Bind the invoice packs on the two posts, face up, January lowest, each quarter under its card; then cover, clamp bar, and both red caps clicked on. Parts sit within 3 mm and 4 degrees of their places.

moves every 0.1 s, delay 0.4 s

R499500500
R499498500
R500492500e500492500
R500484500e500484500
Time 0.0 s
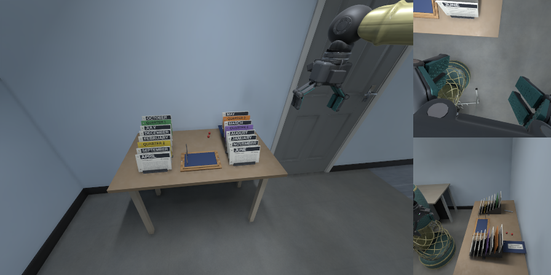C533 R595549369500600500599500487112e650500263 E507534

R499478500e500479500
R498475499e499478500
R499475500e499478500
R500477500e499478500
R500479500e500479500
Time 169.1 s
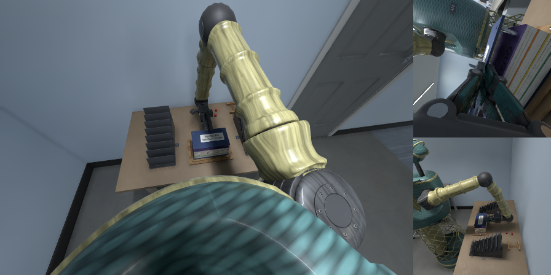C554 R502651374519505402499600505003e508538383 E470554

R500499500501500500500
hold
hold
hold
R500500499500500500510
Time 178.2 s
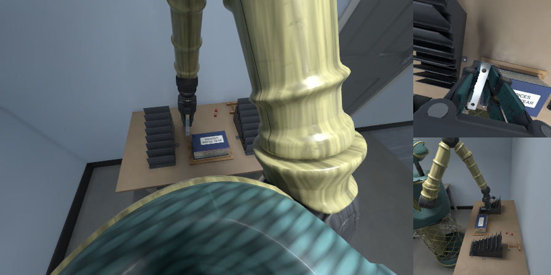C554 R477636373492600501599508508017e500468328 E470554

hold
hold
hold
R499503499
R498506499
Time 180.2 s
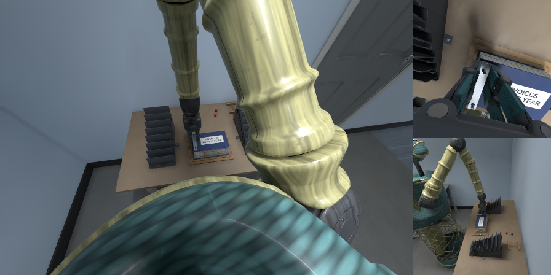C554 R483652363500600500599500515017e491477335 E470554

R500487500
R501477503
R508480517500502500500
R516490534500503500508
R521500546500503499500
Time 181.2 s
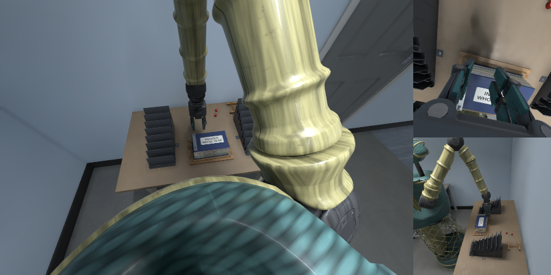C554 R490645379501600499599499511040e496474333 E470554

R523511546501499500500
R523511545501498500500
R522513544501497501500
R521518542500496501500
R517526534501497501500
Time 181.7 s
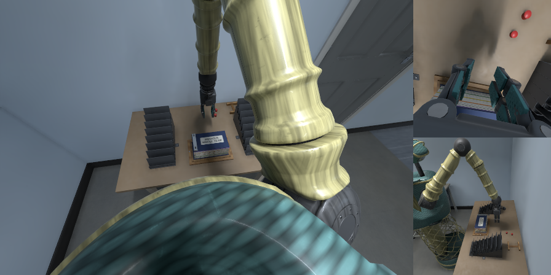C554 R503648405502600500600498510040e503482348 E470554

R511531522501498501500
R505529510
R501524503
R500513500
hold
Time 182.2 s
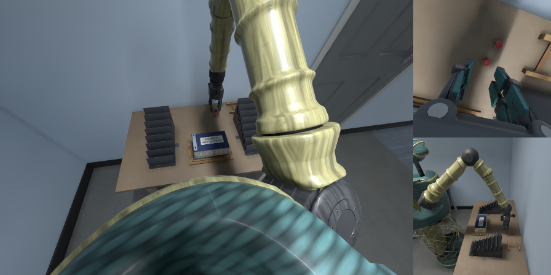C554 R514659426500600499599500515040e514496364 E470554

hold
R499500499
hold
hold
R501507498
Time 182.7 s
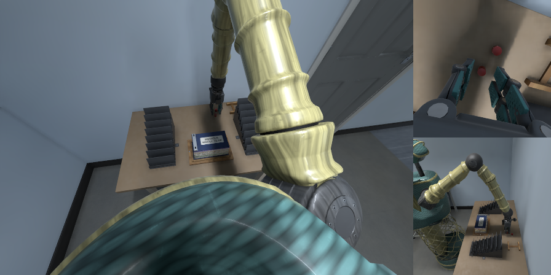C554 R516668428500600500599500516040e516504370 E470554

R501514497
R501516498
R500513500
R500508499
hold
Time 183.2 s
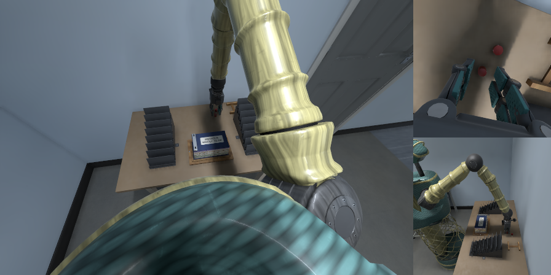C554 R516670428500600500599500516040e516505371 E470554

hold
R500499500500500500460
hold
hold
hold
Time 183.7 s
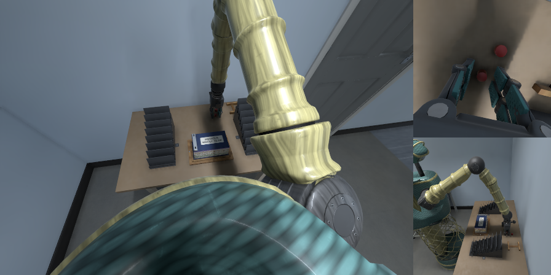C554 R516675427500600500599500516040e517509374 E470554

hold
hold
R499484498e495488492
R497470494
R489465480
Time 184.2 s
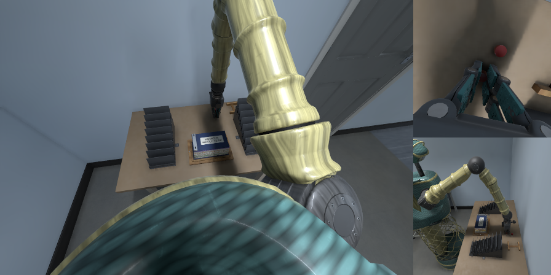C554 R516675427500600500599500516013e517509374 E470554

R482470466
R477476459
R476479456
R476480455
R476481454
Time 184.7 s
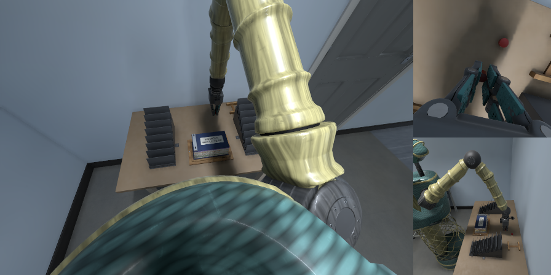C554 R513663422500600501599500516013e514500368 E470554

R475481454
R475481454
R476481455
R476481455
R475482455
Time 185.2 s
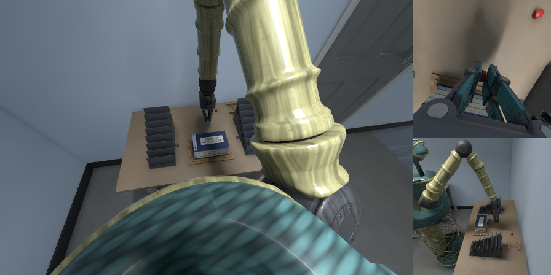C554 R500652397500600501599500516013e505485351 E470554

R477486457
R484499470
R491512485
R496513495
hold
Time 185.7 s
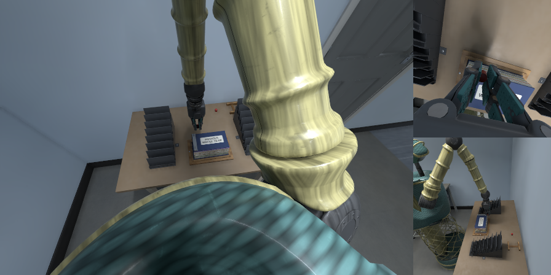C554 R488643375500600501599500516013e496473332 E470554

hold
hold
hold
hold
hold
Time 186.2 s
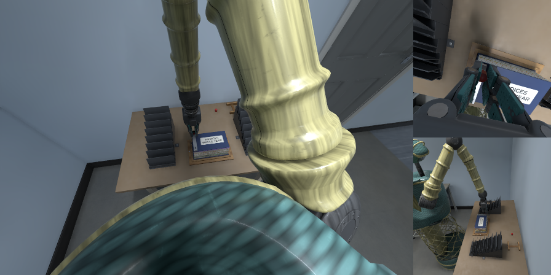C554 R483645366500600500599500516013e492473329 E470554

R500500500
hold
hold
hold
hold
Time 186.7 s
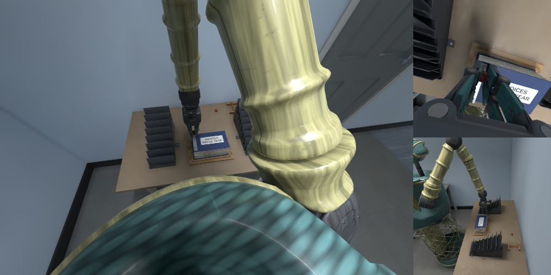C554 R483645366500600500599500516013e492473330 E470554

R499502500
R499505500
R499505500
R500505499
R500505499
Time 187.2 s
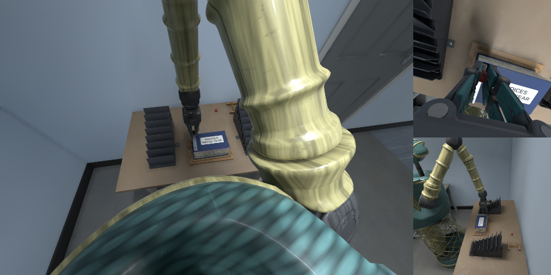C554 R483645366500600500599500516013e492473330 E470554

R500505500
hold
hold
hold
R500504500
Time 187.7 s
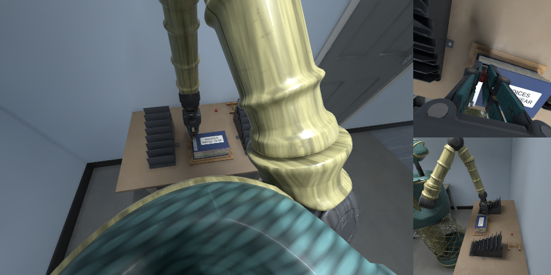C554 R483648366500600500599500516013e492475332 E470554

R500508500
R499507500
R500506500
hold
hold
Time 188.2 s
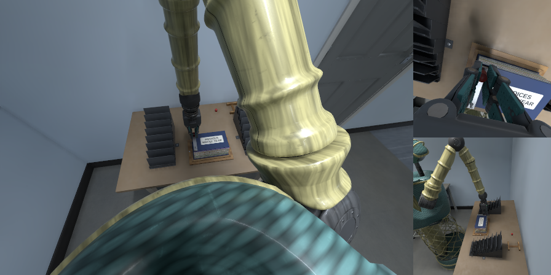C554 R483650366500600500599500516013e492476334 E470554

R500502500
R500499500
hold
hold
R500498500
